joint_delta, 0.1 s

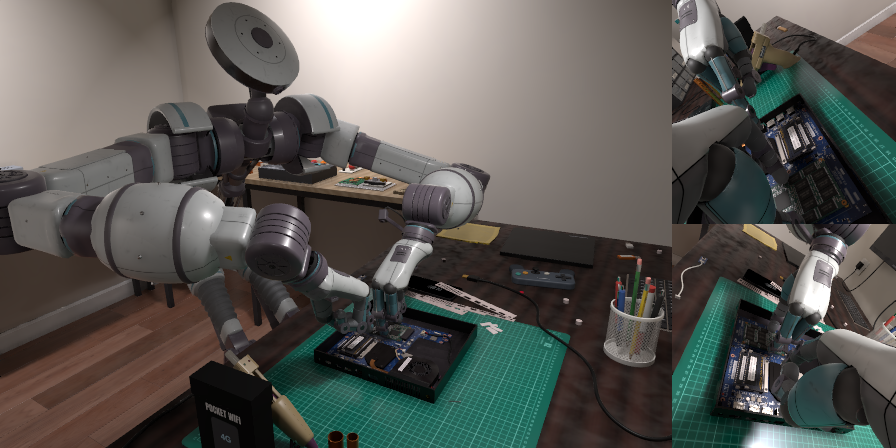R joints 124 56 -93 100 117 -60 -53, 721 -187 822, 1 0 -100, 3 100 0, 0, tips 44 96 117, 40 136 150, 8 50 80. L joints 102 40 -71 112 76 -61 -2, 673 -18 781, 0 -2 -100, -34 94 -2, 22, tips 23 -28 154, 24 -86 155, 9 -56 79. Torso joints 280. Base. Camera 1281 -628 1273, -75 59 -31, 62 78 -3

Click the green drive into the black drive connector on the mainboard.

R500500500499500500500500t500500500i500500500m500500500 L499498499502492501510485t502471492i504528491m500501501 B500500500
